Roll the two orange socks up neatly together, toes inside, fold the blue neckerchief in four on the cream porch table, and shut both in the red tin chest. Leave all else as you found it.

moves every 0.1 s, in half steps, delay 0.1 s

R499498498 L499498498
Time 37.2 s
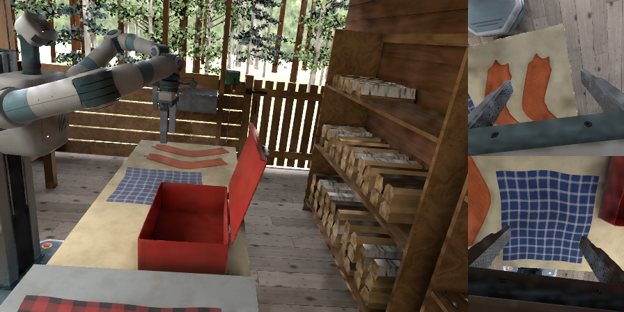C519 R447593561500600499495499400128e410539486 L414592683500600500504500600128e344519732

R499494498 L497494499
R497486499e501490502 L497486499e503486498
R496472498e501476502 L496472498e503472498
R496458498e501460502 L498456497e505456497
R498444497e501452502 L498442497e505448497
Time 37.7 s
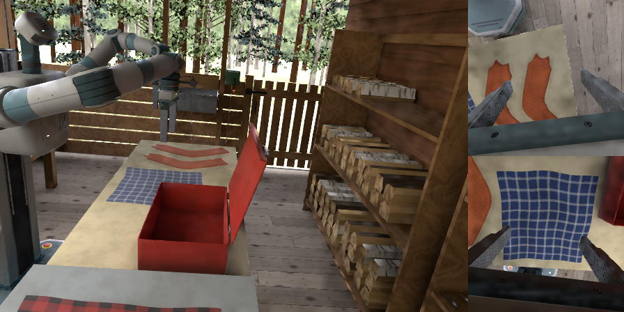C519 R447592561500600499495499400128e410537486 L414590683500600500504500600128e344517732

R499434498e500444504 L498434497e504442495
R499436498e500446504 L497436499e503442498
R497440499e502446503 L497440499e503442498
R496444498e501448502 L497444499e504444500
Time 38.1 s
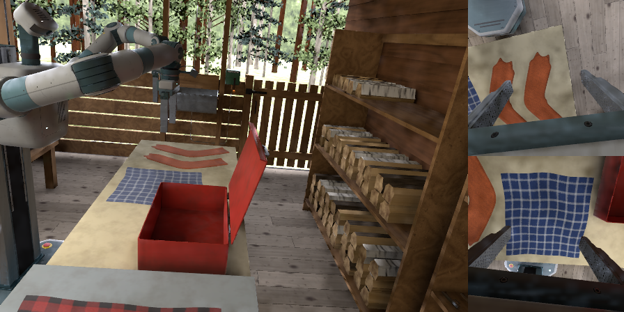C519 R447582561500600499495499400128e409528486 L414581683500600500504500600128e344508732

R496444498e501448502 L498444497e506444498
R498444497e501448502 L498444497e505444497
R499446498e501450502 L496444498e505446497
R499446498e502450503 L497444499e503446498
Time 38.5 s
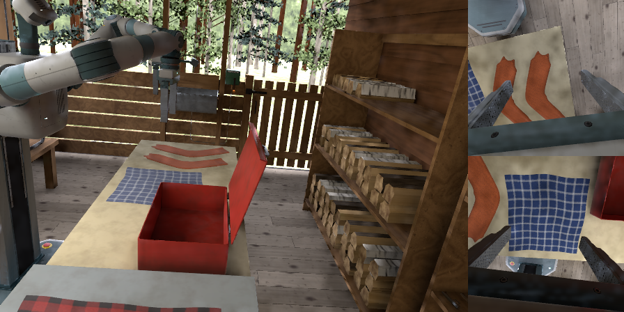C519 R447573561500600499495499400128e409519486 L414572683500600500504500600128e344499732

R497446499e502450503 L497444499e504446500
R496446498e501448502 L499446498e506444498
R496446498e501448502 L498446497e506444498
R498444497e501448502 L498444497e505444497
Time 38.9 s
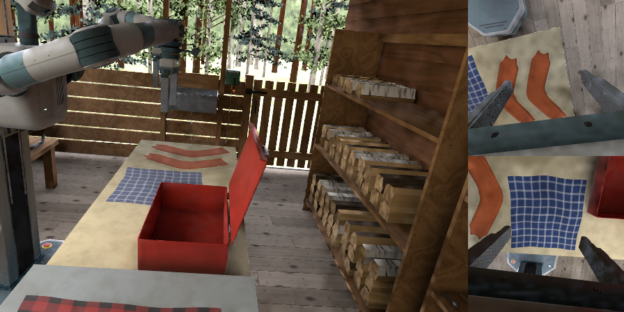C519 R447564561500600499495499400128e409511486 L414563683500600500504500600128e344491732

R498446497e501450502 L496446498e506446498
R499446498e504450502 L496446498e504446500
R497452499e503452501 L496452498e507448500
R497462499e503460501 L497462499e507456500
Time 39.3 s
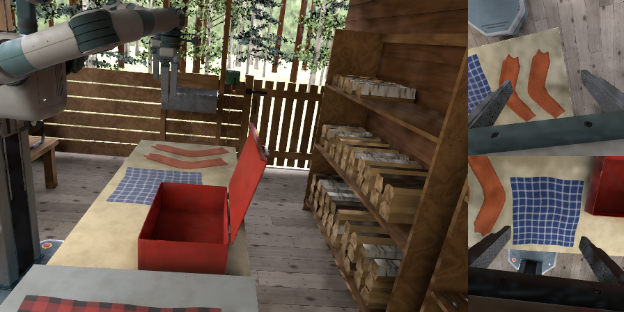C519 R447555561500600499495499400128e409502486 L414554683500600500504500600128e344482732

L497476499
hold
hold
hold
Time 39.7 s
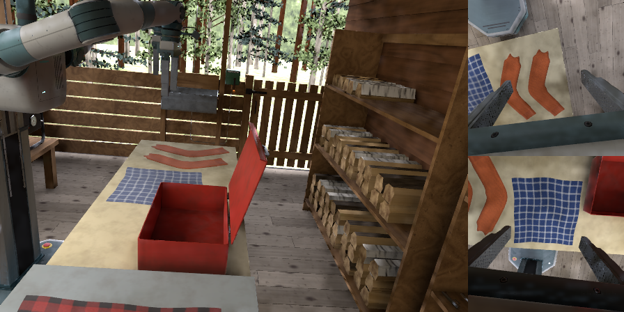C519 R447551561500600499495499400128e410497486 L413550683500600500504500600128e344476732

B501502501
L498496497 B502512503
R497496499 B505526507
B508539512
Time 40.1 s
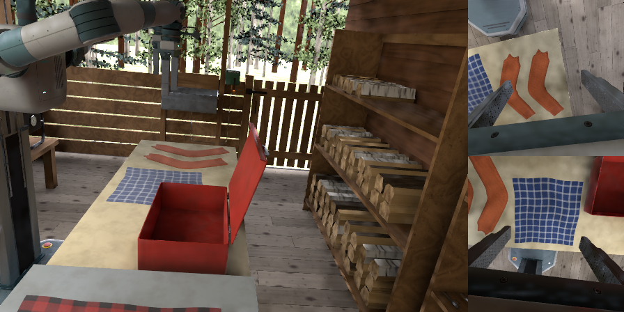C519 R447551563500600500496500400128e411497488 L413549684500600500504500600128e344476734

B510548515
B510553516
B510551515
B509543513
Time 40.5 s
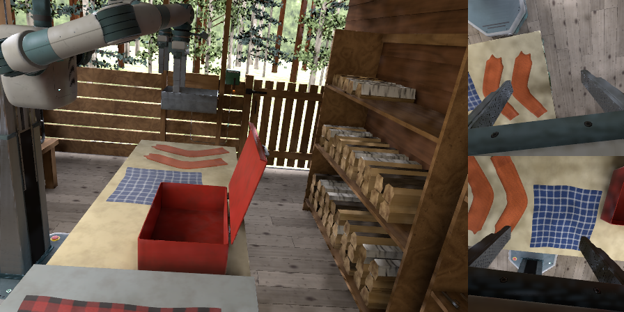C519 R453551590500600499500499400128e419496512 L414550710500600500500500600128e343476755

B506531510
B503517505
hold
hold
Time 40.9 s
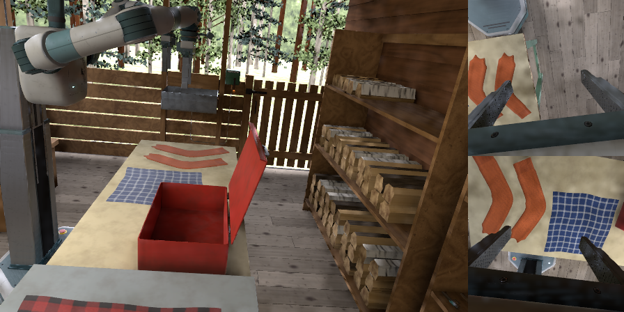C519 R456551609500600499503499400128e424496529 L414550728500600499497501600128e341476770

hold
hold
hold
hold
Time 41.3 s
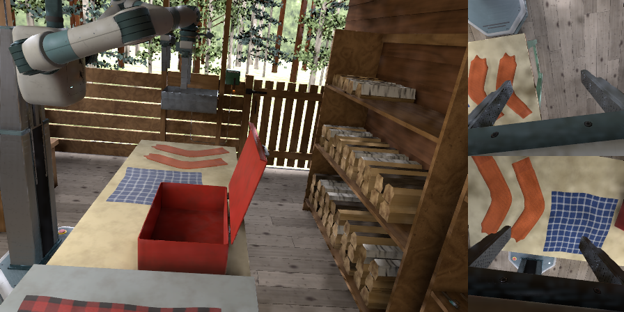C519 R456551606500600500503500400128e424496529 L414549725500600500497500600128e341476770

hold
hold
hold
hold
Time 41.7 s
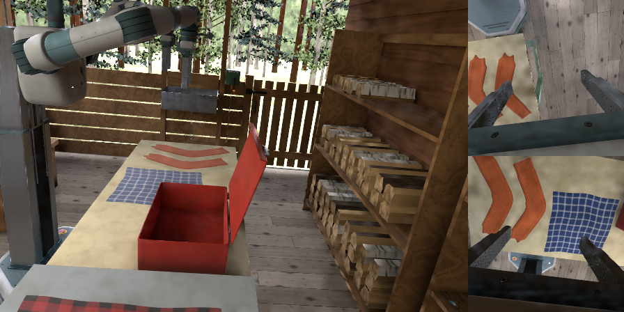C519 R456551608500600499503499400128e424496530 L414550727500600500497500600128e341476770

hold
hold
hold
L497498499
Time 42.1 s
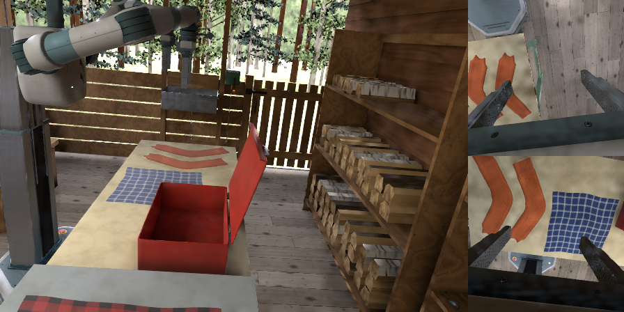C519 R456551608500600499503499400128e424496530 L414550727500600500497500600128e341476770

L498498504499496498500
L497500509499494498500
L497502518496490498500
L497504525493488497500e484518512
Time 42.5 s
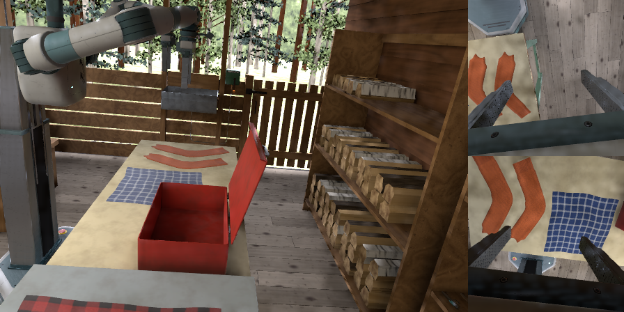C519 R456551608500600499503499400128e424496530 L414550727500600499495501600128e340477771

L498506530492484495500
L497510535492482495500
L496514538491478497500e474536522
L496518543489476498500e472542523
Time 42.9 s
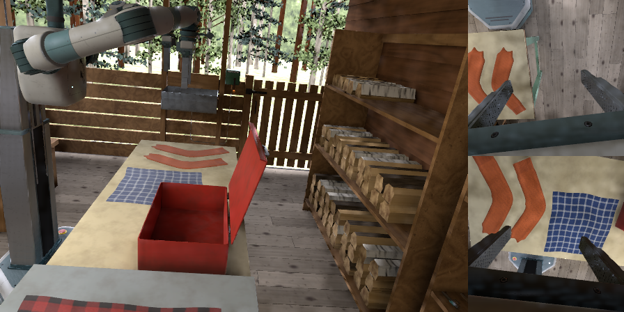C519 R456551608500600499503499400128e424496530 L414551732502600495488505599128e336482774

L498524544486474497500e470548524
L496530545486474497500e470558527
L498536544483472496500e471566528
L499544543483472496500e471574528
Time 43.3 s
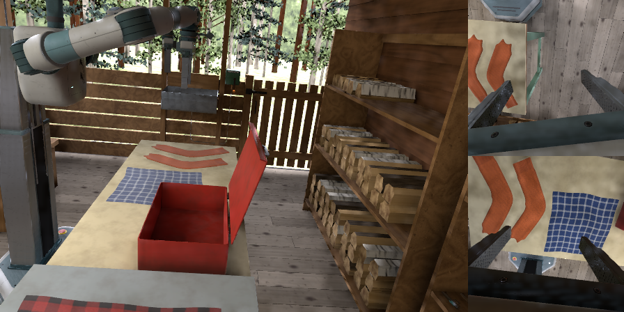C519 R456551608500600499503499400128e424497530 L414555740505599488474513596128e330490778

L502550539482472497500
L504558533480472499500
L507566526478474502500
L512574516478474502500e500598519
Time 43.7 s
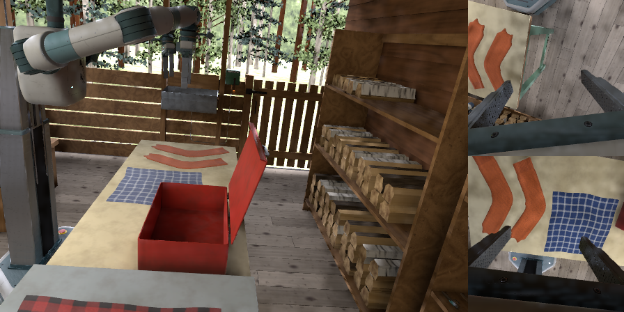C519 R456551608500600499503499400128e424496530 L414563747509597479459523588128e326504783

L518580505477476505500e510602515
L525584494477478505500e522608512
L529588482475482506500e533614507
L536590467477484508500e544620502
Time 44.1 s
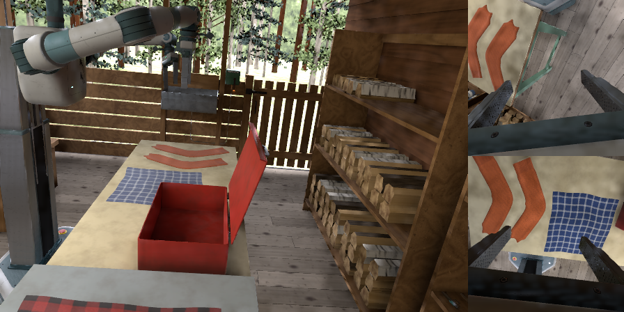C519 R456551608500600499503499400128e424497530 L417576749511594467447534578128e326520786

L544592453479486509500e556622495
L553588438480490510500e571614488
L560584423482494509500e582608480
L564576411485498510500e594598473
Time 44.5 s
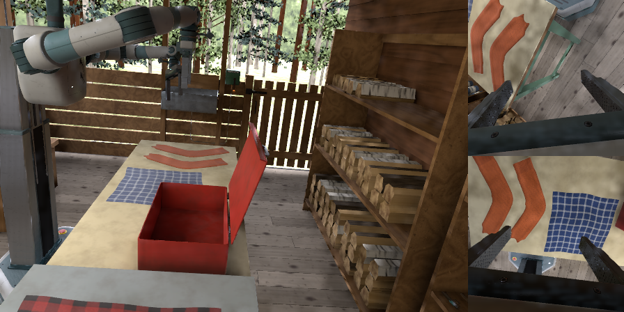C519 R456551608500600499503499400128e424496530 L424592743510589456439540568128e334538786

L567570400488500510500e604584466
L570564394490502511500e612570459
L570556386495506510500e617556453
L569546382499508510500e623544447
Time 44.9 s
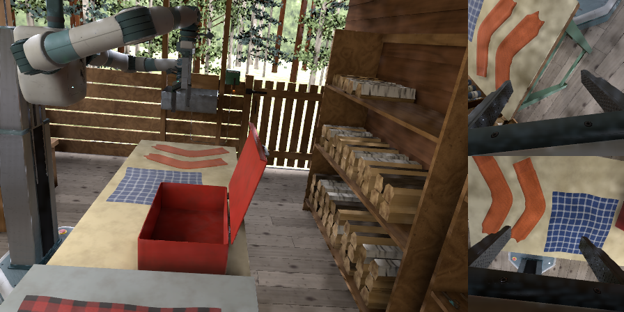C519 R456551608500600499503499400128e424496530 L435604728504586448436542564128e349553781

L568538380503510508500e624532442
L566528381505510508500e626514438
L563520383509512506500e622504434
L561514387512512504500e619492431
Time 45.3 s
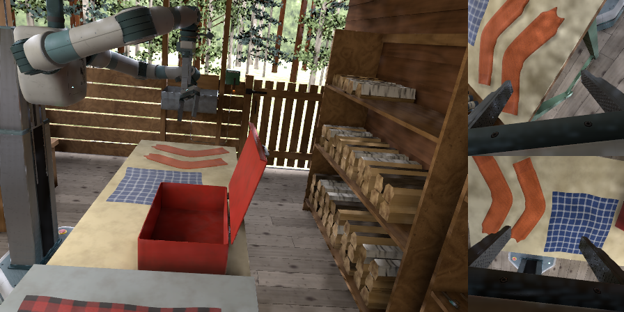C519 R456551608500600499503499400128e424496530 L447612709496586448437538567128e369559772

L558508391516512502500e617480427
L557502399520512501500e613466425
L553496409523512499500e607462422
L550490418524512497500e598454423
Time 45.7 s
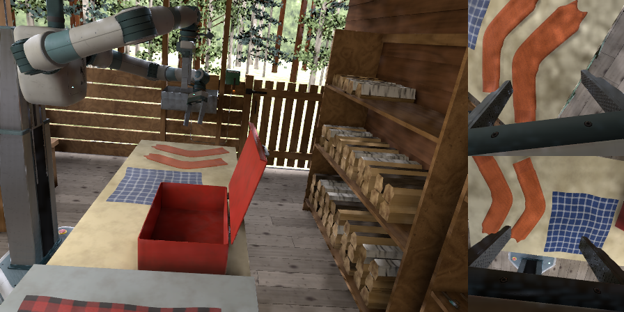C519 R456551608500600499503499400128e424496530 L457614691490589456441531575128e388556761

L546486428526510495500e589450424
L545482438525510494500e579442428
L544480446526508493500e572442427
L542478454525506491500e564440430
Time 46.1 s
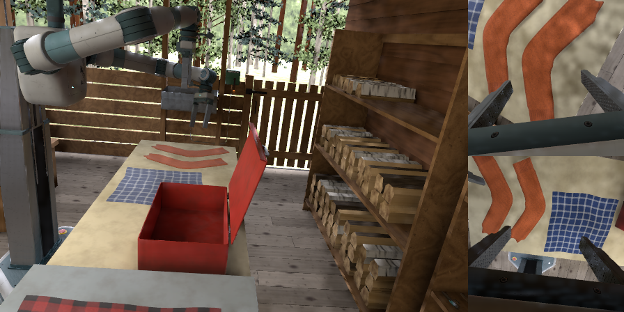C519 R456551608500600499503499400128e424496530 L466613679489594469446521582128e403548749

L539476461525506491500e555444434
L536474467523504492500e551446434
L534474476522504490500e541448442
L532474479521504491500e535448447
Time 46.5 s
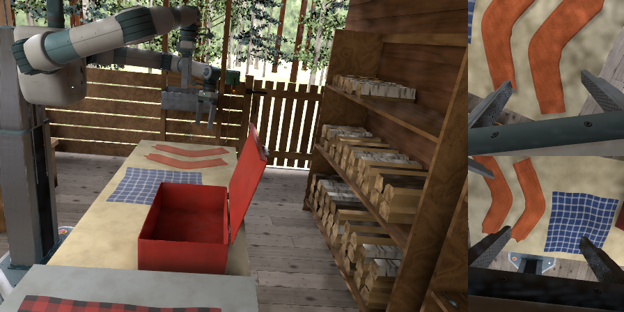C519 R456551608500600499503499400128e424496530 L473609672492598483450511586128e413538739

L528474484518502491500e531456452
L525474487516502492500e524460456
L520478490515502493500e520468461
L515484493512502492500e517474468
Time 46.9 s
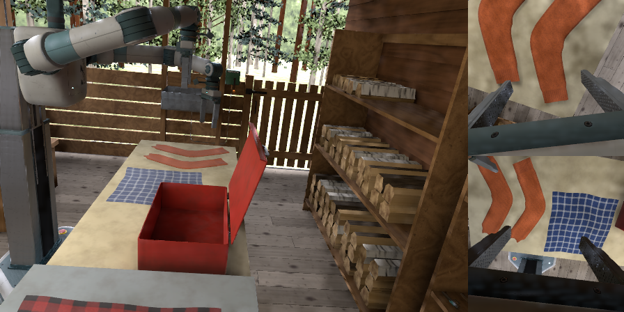C519 R456551608500600499503499400128e424496530 L478605669497600494452504587128e418530731

L511486495508500495500
L506490498505500497500
L502494499
hold
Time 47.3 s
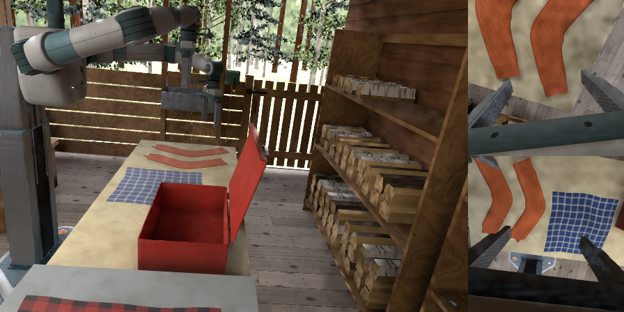C519 R456551607500600499503499400128e424496530 L480603668500600500452500588128e420526728

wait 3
L496496498
hold
L496496498
hold
hold
R491512504500502500495 L501504487500500500492
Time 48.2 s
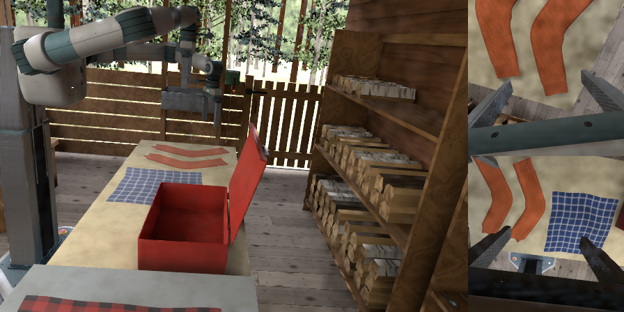C519 R456551608500600499503499400128e424496530 L480603668500600500452500588128e420526728

R481530512500506500480 L507514474500500500467
R466566524500512500500 L516532447
R451598539500518500485 L524550423500500500476
R442620547500522500500 L529566408
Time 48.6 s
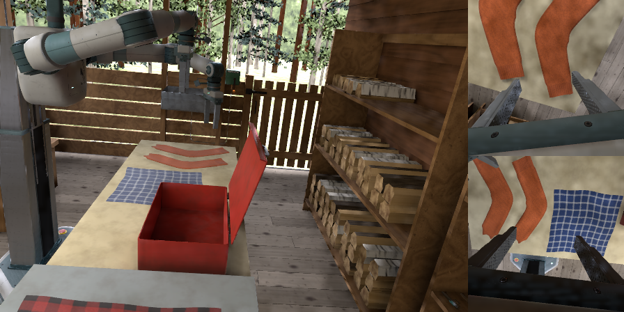C519 R453557610500600499499499400095e425498530 L482606663500600500452500588081e421527724

R437628550500522500485e523558528 L531576404502500499481e532548394
R434632549500524500500e523560533 L530582410501500497500e530550395
R434632549503524501486e523564535 L528586413
R435632551503524501500 L523596426
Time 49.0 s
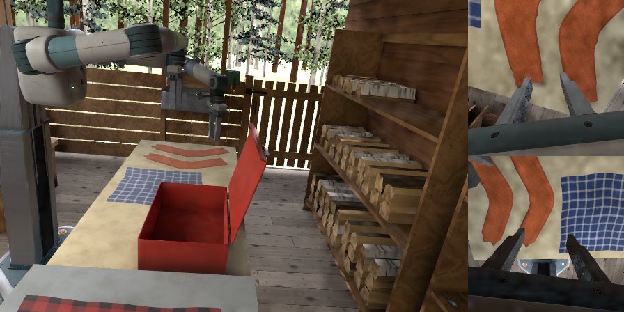C519 R443579618500600499485499401065e429507534 L488619648499600500452499588052e427534708

R437634550503522501488 L519600438
R439634549501522502500 L512588459
R440636548500524500500 L507566477
R442636547500524500500 L501536490
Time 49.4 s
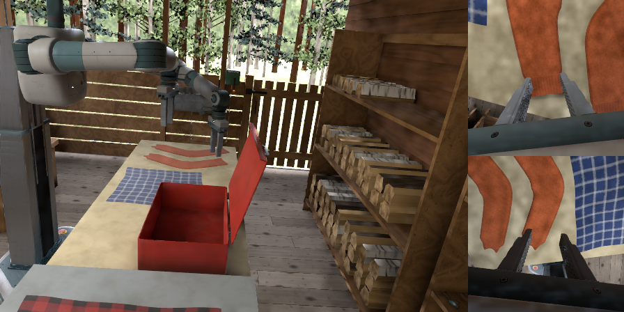C519 R433601626500600499473499404052e432519542 L491634638500600500452500588052e429545694

R444638546502524499500
R448640541502524499500
R455636534502522499500
R466614524502518499500
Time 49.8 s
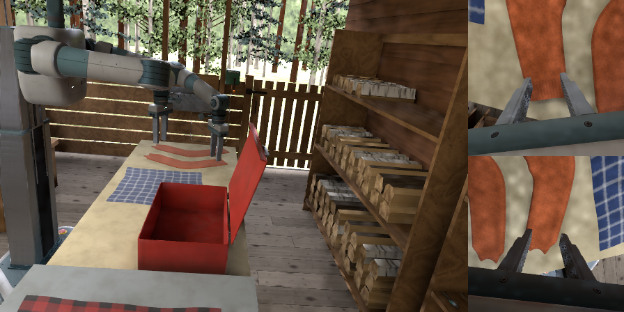C519 R425624633500600499460500409052e434534551 L491638637500600500452500588052e429548692

R481582515502512499500e495556522
R491546508
R497520502500504500500
hold
